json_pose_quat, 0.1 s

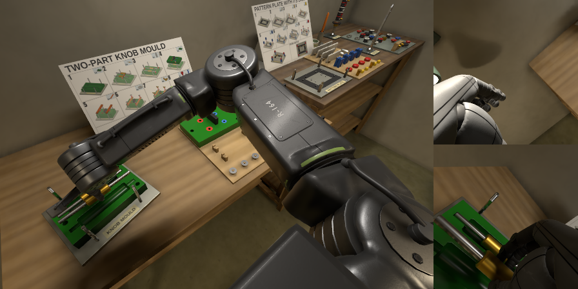R 508 21 89, 0 -1 -100, 97 24 0, 16, tips 13 23 104, 20 53 105, 5 52 106, -8 36 47, -18 35 43. L 477 344 344, 0 0 -100, -100 0 0, 81, tips 13 10 103, 18 -89 104, 3 -90 105, -11 -90 102, -24 -88 86. Base. Head -38 46. Camera 117 -47 537, 55 -43 -72, -62 -78 0
{"right": {"position": [0.508, 0.021, 0.089], "rotation": [0.004, 0.615, 0.789, -0.005], "gripper": 0.016, "thumb": [0.013, 0.023, 0.104], "index": [0.020, 0.053, 0.105], "middle": [0.005, 0.052, 0.106], "ring": [-0.008, 0.036, 0.047], "little": [-0.018, 0.035, 0.043]}, "left": {"position": [0.477, 0.344, 0.344], "rotation": [0.001, 0.707, -0.707, 0.000], "gripper": 0.081, "thumb": [0.013, 0.010, 0.103], "index": [0.018, -0.089, 0.104], "middle": [0.003, -0.090, 0.105], "ring": [-0.011, -0.090, 0.102], "little": [-0.024, -0.088, 0.086]}, "base": [0.000, 0.000, 0.000], "head": [-0.669, 0.797]}

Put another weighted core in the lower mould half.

{"right": {"position": [0.509, 0.022, 0.077], "rotation": [0.004, 0.608, 0.794, -0.001], "gripper": 0.002, "thumb": [0.013, 0.041, 0.099], "index": [0.019, 0.045, 0.102], "middle": [0.005, 0.043, 0.102], "ring": [-0.009, 0.035, 0.047], "little": [-0.018, 0.036, 0.043]}, "left": {"position": [0.476, 0.343, 0.345]}}
